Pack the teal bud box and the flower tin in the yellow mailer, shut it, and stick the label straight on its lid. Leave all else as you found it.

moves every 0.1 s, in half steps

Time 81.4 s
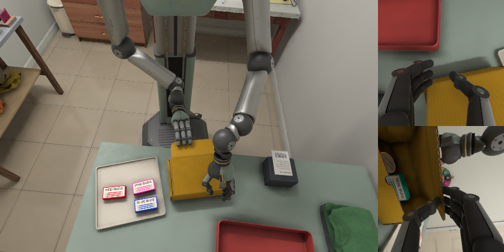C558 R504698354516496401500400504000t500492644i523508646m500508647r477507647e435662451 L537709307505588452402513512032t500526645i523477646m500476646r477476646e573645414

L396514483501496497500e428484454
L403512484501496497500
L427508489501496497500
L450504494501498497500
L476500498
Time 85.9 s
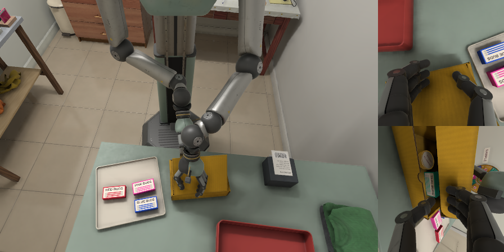C558 R507710348512556418509417445022t500479645i523519646m500519647r477520646e434661446 L514710312505588452403515518045t500533646i523470646m500469646r477469647e563645411

hold
L502502503
R499500498502500499500t500498500i500503500m500502500r500504501 Lt500501500r500501500
R502504503513500502500r500505501 L502502503501502497500
R502508508524500505500t500498500i500502500 L501504506
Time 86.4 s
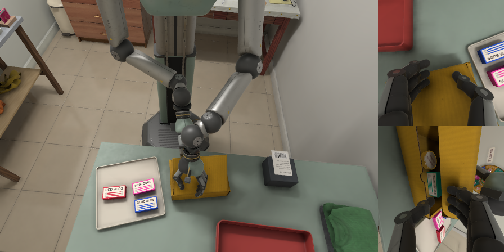C558 R507711349512561422510421439025t500478645i523521647m500521647r477522647e435661446 L514710312505588452403515519045t500532645i523470646m500469646r477469647e563645411

R501516511523500503500r500504501 L501506509
R499526510517500502500 L500508512
R499534510e502500496 L501510513
R500534507e501500497 L501512513
R500532507502500499500e502500499 L500514512
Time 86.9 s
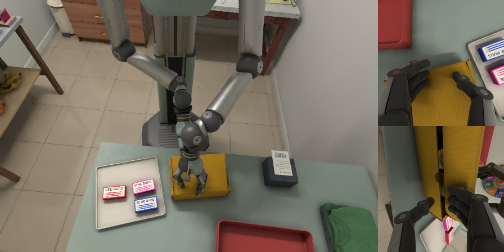C558 R507719352511569428511428432026t500477645i523521647m500521647r477522646e436661446 L514712314505588452403516519044t500532644i523470646m500469646r477469647e564646412

R500528507 L500514512
R499518503 Lt500502501
Rr500505501
Lr500502499
hold
R501496497t500498500i500502500m500502500r500508501 Lt500503501
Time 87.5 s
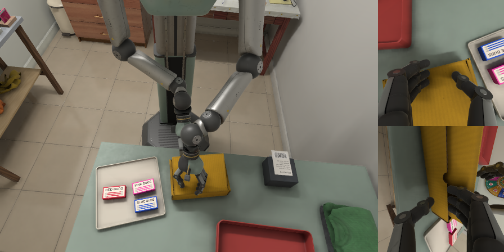C558 R507723353511569429511428432026t500477645i523521647m500521647r477521646e436661447 L514712314505588452403515519044t500531645i523470646m500469646r477469646e564646413

R494492506t500497500i500503500m500503500r500509501 L501510509r500502500
R488488516r500510502 L500512512
R485484522r500509502 L499516514502502499500r500503500
R484482528 L501520513t500504501
R481482532r500502500 L501522509
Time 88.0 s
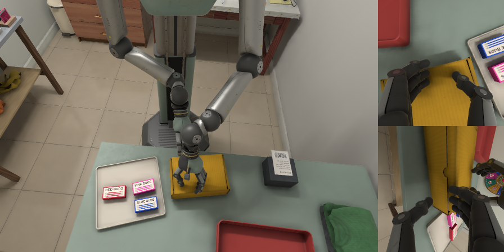C558 R504720358511569429511428431032t500474645i523524647m500524647r477530648e432661450 L513714316504588452403515519045t500532645i523470646m500469646r477470646e565646414

R479482533r500496499 L501520506r500502501
R472480532499504498500r500494499 L501516506
R467478531499506494500r500494499 L500516504
R463478524499508489500 L500518504
R456478516499510487500 L500514504t500503500
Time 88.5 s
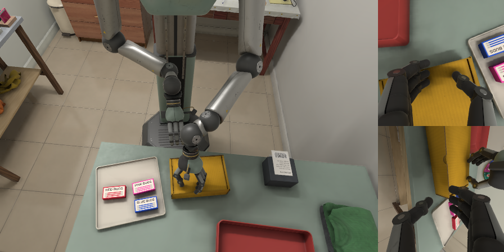C558 R495713367512568428503427432032t500474645i523524647m500524647r477524647e424660458 L513715316505588452403516519045t500532645i523470646m500469646r477470646e564646413

R451478507498512485500e451490519 L501498506
R451478503497514483500e449488515 L503478505
R451478503498514480500 L507454508498502501500t500501500
R451476503498514480500 L511440519499506503500t500499500r500499500
R451476503500514479500 L522448543500514504500t500498500e531518542
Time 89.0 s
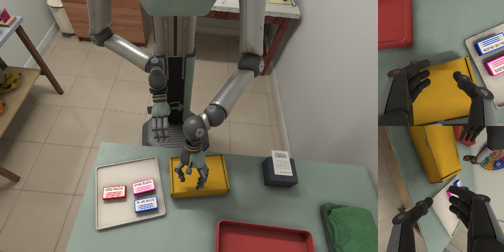C558 R481707367514565425481428433032t500474645i523524647m500524647r477524647e410657464 L515705319502588453404514523047t500534645i523470646m500469646r477471647e567648417

R451478498500514479500 L536458562499522505500e545522562
R452478493501512481500 L544460574496526505500
R453480490502512480500 L546456577491530505500
R454480487504512479500 L542454570486530503500
R455480482507510480500 L534452559482528501500
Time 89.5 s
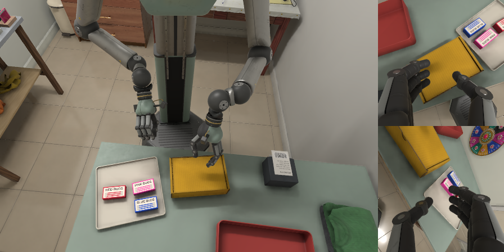C558 R468702364518564425460435435032t500474645i523524647m500524647r477524647e396651466 L525694338485584447413514546046t500533645i523470646m500469646r477470647e582653438

R465480474510510481500 L522458543484522500500e564484544
R470484469511508482500 L516466528484516500500
R476486466513508486500 L512464521480516498500
R478488466514508488500e476490466 L513458523475518496500
R486492471513508490500 L511454519471518494500
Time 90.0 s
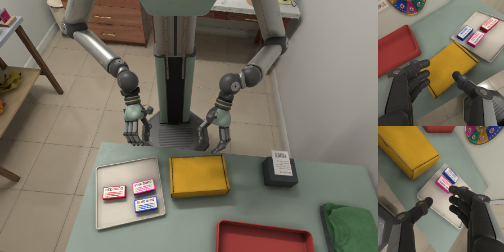C558 R461698356522569431447449433032t500474645i523524647m500524647r477524647e387646459 L529684345478574437421524556046t500533645i523470646m500469646r477470647e599647449

R491494475511508491500 L508454514468516493500
R493494479512510493500 L507458508467514491500
R491494475514512492500 L505462501468512488500e528480525
R489494476513516490500 L505468497467510487500
R488494479513518490500 L505472493469508486500
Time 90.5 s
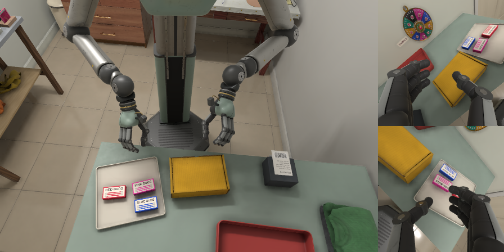C558 R458697348520575437434463435032t500474645i523524647m500524647r477524647e389648454 L531672345474553419434551555046t500533645i523470646m500469646r477470647e608641457

R487494485511518491500e524514489 L504478491471506482500
R486494487511520491500e524514493 L504482491471506477500
R483496491508520491500 L506490490472506475500
R485494495508520491500 L507500489475504473500
R485494497507522492500 L509510488480502470500
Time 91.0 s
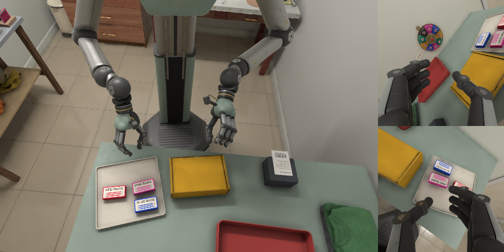C558 R454696345515579441420475446032t500474645i523524647m500524647r477524647e396652454 L533670342480538410451576543046t500533645i523470646m500469646r477470647e605643460

R482492497506522490500 L510518490484500468500
R480494498506522490500 L511524491488500468500
R481494499506522490500 L510532494492500466500
R482494501504522491500 L515536494494498465500e481514490
R483494503504520491500 L515542498496498465500e480514489
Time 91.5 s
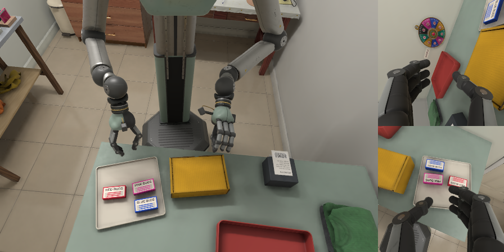C558 R450695345511581442409485461032t500474645i523524647m500524647r477524647e403655457 L536677339490534406476590535046t500533645i523470646m500469646r477470647e599648459

R485494502502516492500e513504506 L515542498499498466500
R487494501501516495500 L515538498503498468500
R489496501501512495500 L512528500502498476500
R492496502501508495500 L507520500502498483500
L504510502
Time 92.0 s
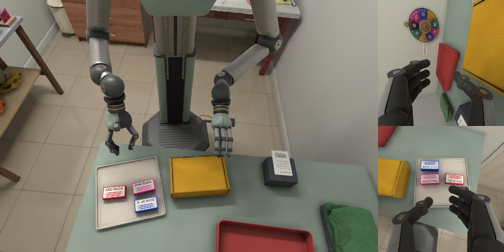C558 R446694345509582443404492473032t500474645i523524647m500524647r477524647e408657459 L540686338501536407500593536046t500533645i523470646m500469646r477470647e595650458

R499498503500502500500
hold
hold
L515502510t500498500i500501501m500501501r500503500
L535506521500502500500t500494500i500505501m500504501r500506500
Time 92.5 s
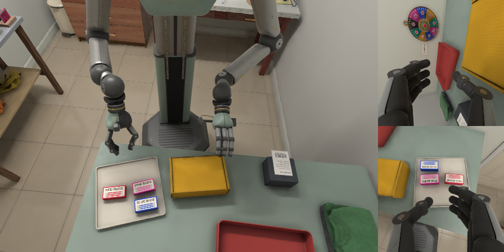C558 R446694345508582443404491474032t500474645i523524647m500524647r477524647e407656459 L542687340500536407500593536045t500532645i523470647m500469647r477471647e596650458

L558512533i500508500m500508500
L578516543t500494500i500506500m500505500r500506500
L585518548498502501500t500494500i500506500m500506500r500505500e570444534
L586516550t500498500i500501500m500501500r500501500
L588518549500502500500t500493498i500504499m500504499r500504499
